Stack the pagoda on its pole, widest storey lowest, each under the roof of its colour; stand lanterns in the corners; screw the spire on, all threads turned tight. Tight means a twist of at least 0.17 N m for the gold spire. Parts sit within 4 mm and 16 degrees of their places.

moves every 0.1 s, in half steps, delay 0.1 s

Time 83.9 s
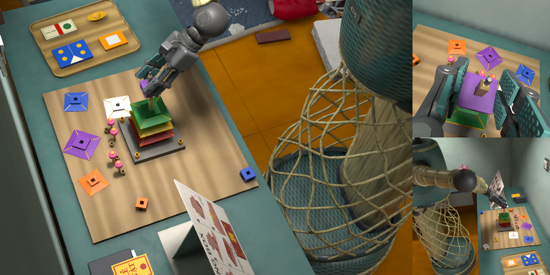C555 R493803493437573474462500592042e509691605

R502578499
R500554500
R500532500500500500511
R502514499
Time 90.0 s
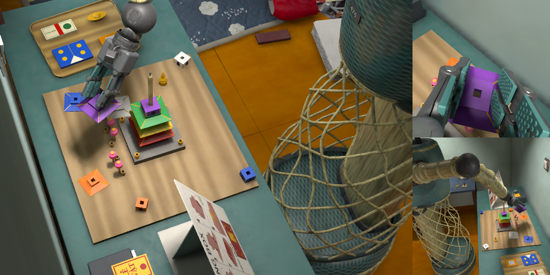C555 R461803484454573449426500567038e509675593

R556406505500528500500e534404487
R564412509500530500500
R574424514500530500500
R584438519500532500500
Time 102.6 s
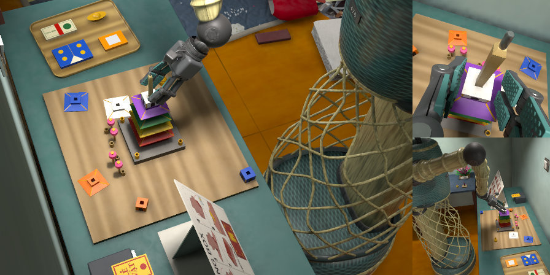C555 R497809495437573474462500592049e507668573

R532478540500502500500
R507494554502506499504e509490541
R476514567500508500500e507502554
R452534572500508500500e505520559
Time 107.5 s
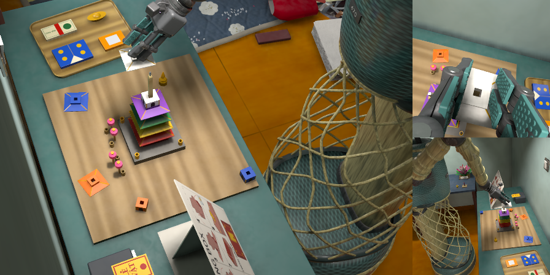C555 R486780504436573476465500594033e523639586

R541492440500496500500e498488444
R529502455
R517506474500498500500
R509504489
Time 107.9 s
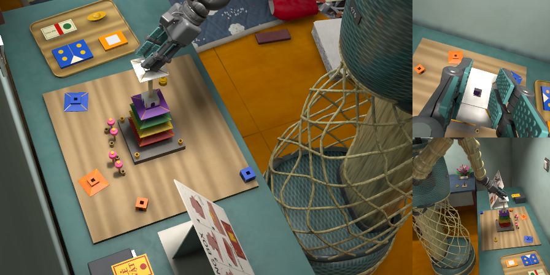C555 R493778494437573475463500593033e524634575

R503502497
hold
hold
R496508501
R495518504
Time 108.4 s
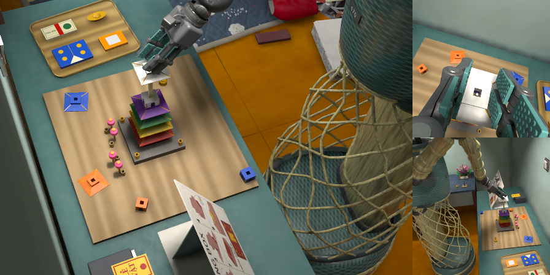C555 R494778493437573474462500592033e524635573

R495524504
R498526501
R501530497
R502532499e480530492
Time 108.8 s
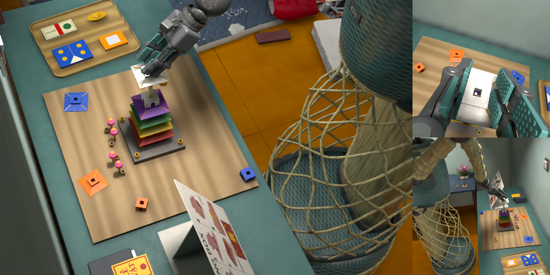C555 R493783493437573474462500592033e521640574

R502550499e473546488
R500568500e464566487
R498574501e463572489
R500566500e470564491
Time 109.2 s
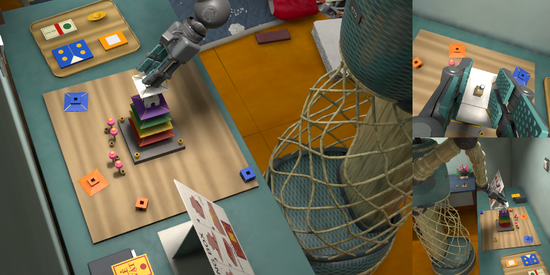C555 R493794493437573474462500592033e515650571

R502546499e479546494
R502526499500500500511e488528496
R500512500e495512497
R500504500
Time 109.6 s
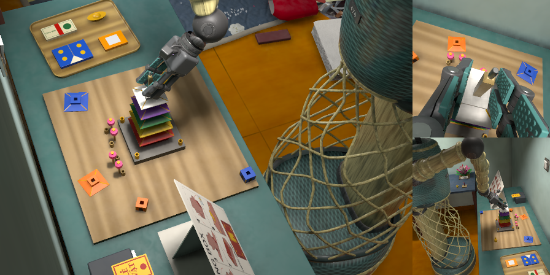C555 R493805493437573474462500592038e510661570

hold
hold
hold
R512492504
R527482510
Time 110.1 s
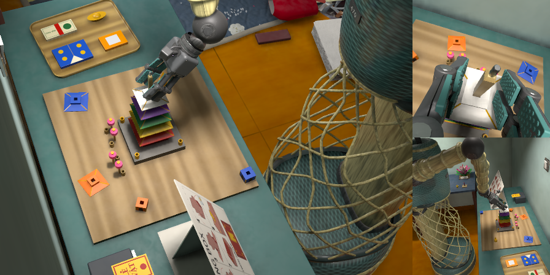C555 R493805493437573474462500592045e510661569

R545472517
R557468519500500500507e512476511
R562484509e503490495
R563504492500498500500e492516475
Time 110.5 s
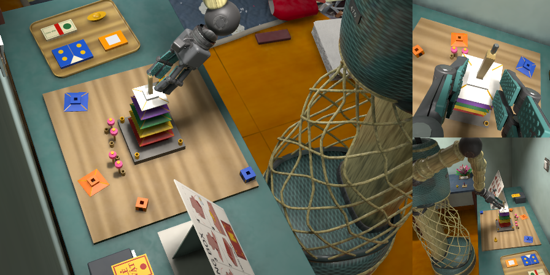C555 R502800497437573474462500592045e511657572

R565530473e479544450
R567552459500496500500e471570432
R567560453e471582419
R564560452500498500500e477584417
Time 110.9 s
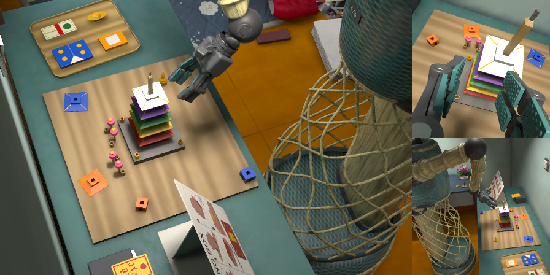C555 R516805492438573473460500592052e508666563

R566562451500496500500e483590417
R566562451e488588418
R567560453500498500500e494588418
R567560453500498500500e501590420
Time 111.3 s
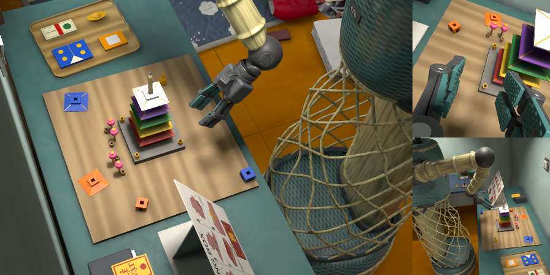C555 R531819481438573471458500591052e504685544

R567558453500498500500e507590424
R569558454500496500500e514588422
R571556454
R570554456
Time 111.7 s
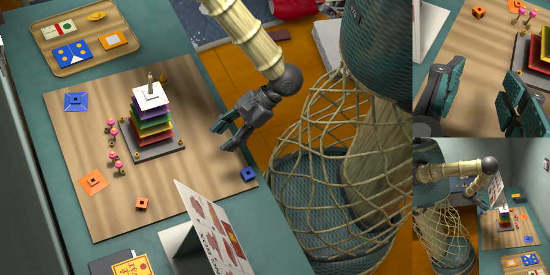C555 R545832471438573470457500590052e505704526

R563550461500498500500
R553542468
R539528477
R523518486e505536496
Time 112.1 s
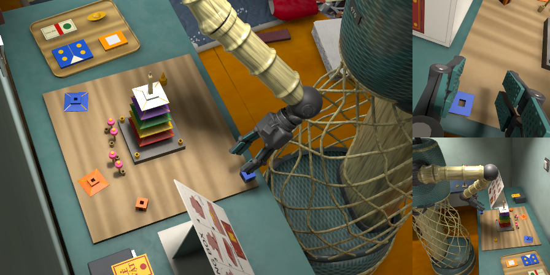C555 R559843462439573470456500590052e510722514

R511508494e499522509
Re498508507
hold
hold
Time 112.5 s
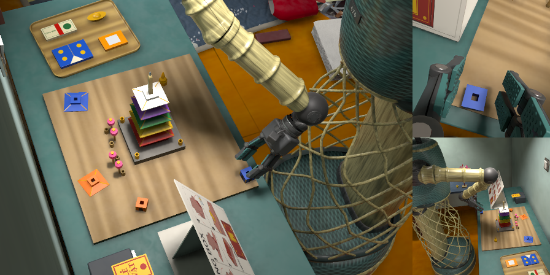C555 R562845461439573470456500590052e511727513

R502510499
R501520502500498500500
R501530502
R500536500
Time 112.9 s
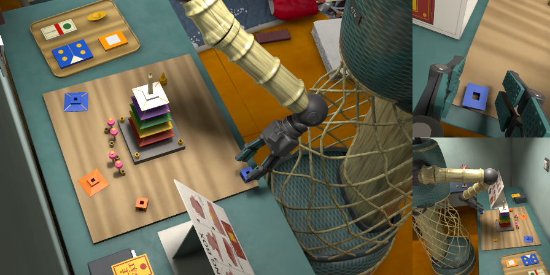C555 R562847461439573469455500589052e511729513

R502530499
R501520502
R501510502e503506497
R500502500e501496496
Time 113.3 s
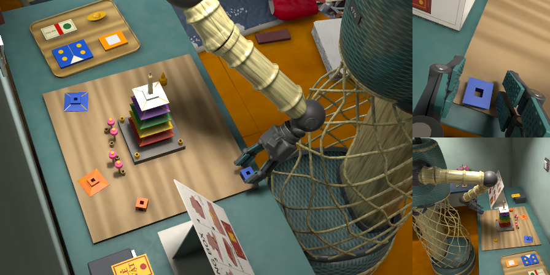C555 R562854461439573469455500589052e512734513

hold
R500500500500500500478
hold
hold
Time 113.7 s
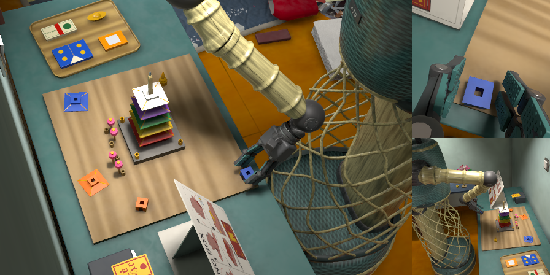C555 R562854461439573469455500589048e512734513

hold
hold
hold
R500482500
R496462501
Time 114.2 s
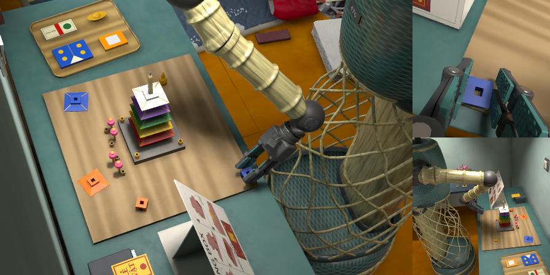C555 R562854461439573469455500589033e512734513

R482438508e483440518
R464420518500502500500e477418533
R450414527e473404551
R442418529500502500500e475400559
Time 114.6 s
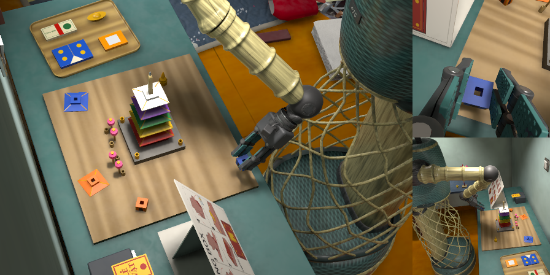C555 R557839464439573469455500589033e508721517

R435420532e480398568
R433422534500504500500e483400577
R435422534e491400576
R435424534e498400578
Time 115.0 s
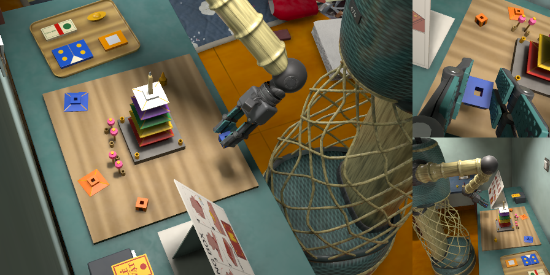C555 R543821471439573471457500590033e504699532

R433424534501502502500e503398581
R431424535e512402582
R431426535500502500500e519404584
R431426535e526404586
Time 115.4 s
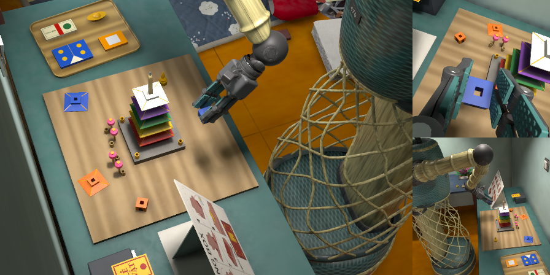C555 R528805479438573471458500591033e505677550

R433426534500502500500e531410582
R429426534500504500500e537414582
R426430532500504500500e540420577
R425434533e543428572
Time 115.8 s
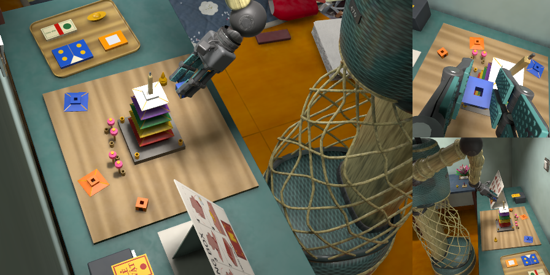C555 R513789486438573472460500592033e511657569

R428448530501502502500e536446560
R430466525501504502500e527464544
R446484514
R466498507
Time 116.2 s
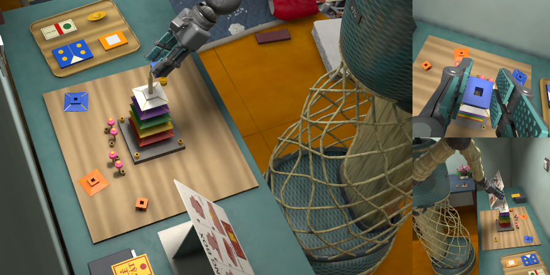C555 R497779492437573474462500592033e519645582

R485502501
R497500499
hold
hold
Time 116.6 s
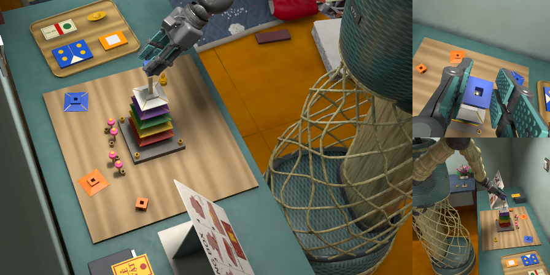C555 R494779493437573474462500592033e520644584

R496508501
R492518501
R494522500
R498524501
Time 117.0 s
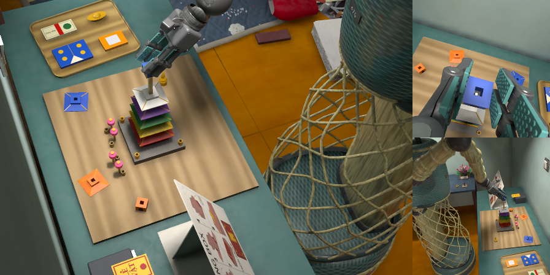C555 R493782493437573474462500592033e519646584

R502526499
R502528499
R502542499e480534490
R500554500
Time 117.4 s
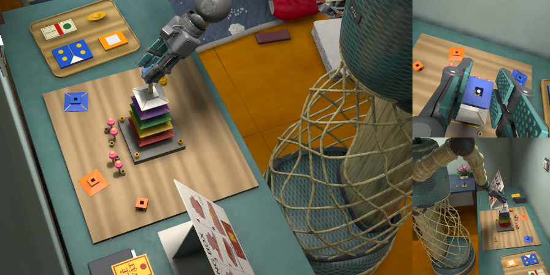C555 R493788493437573474462500592033e515652583

R500560500
R500556500
R502542499
R500526500500500500511
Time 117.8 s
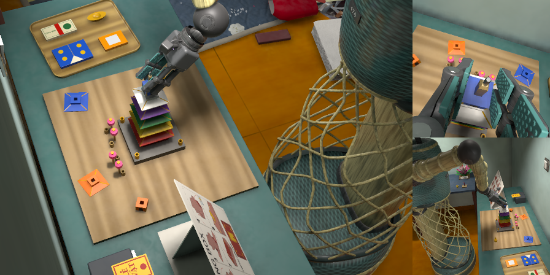C555 R493800493437573474462500592033e510663581

R500510500
hold
hold
hold
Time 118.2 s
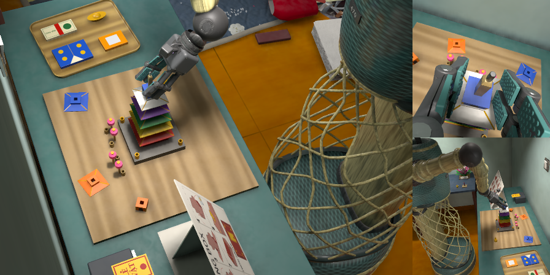C555 R493803493437573474462500592044e509666581

hold
R514492504e504488499
R528482510
R544472519
R553468527
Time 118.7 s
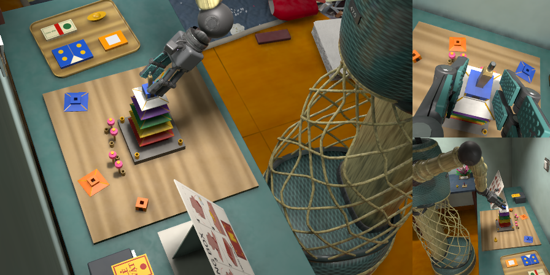C555 R497800495437573474462500592044e510664581

R539476536500504500500
R516490543500508500504e510490530
R483512552500512500500e505504536
R455528557499514498500
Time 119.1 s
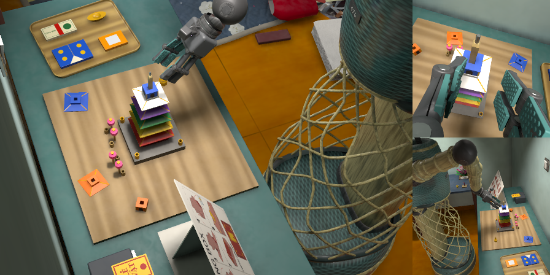C555 R503796503436573476465500594048e512661588

R434542555501516497500
R424550546502514499500
R420552532501512502500e489538510
R420554524500510500500e487540500
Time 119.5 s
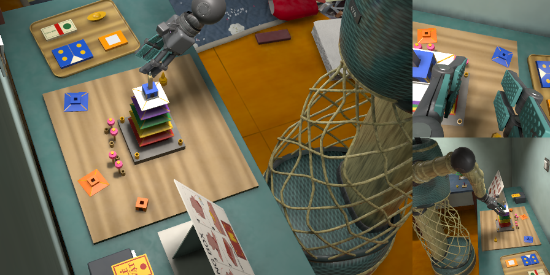C555 R489806514434573483476500597048e512667596

R418556519500510500500e485542494
R419558516500510500500e484546490
R420558512500508500500e484546482
R418558508501506502500
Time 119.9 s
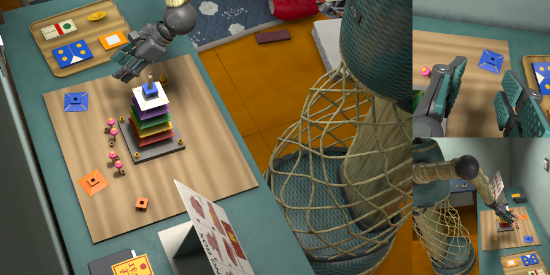C555 R470819518433573488483500599048e509676595

R420558505501506502500
R422560505500506500500
R422562505500506500500
R423560504500506500500e486554469
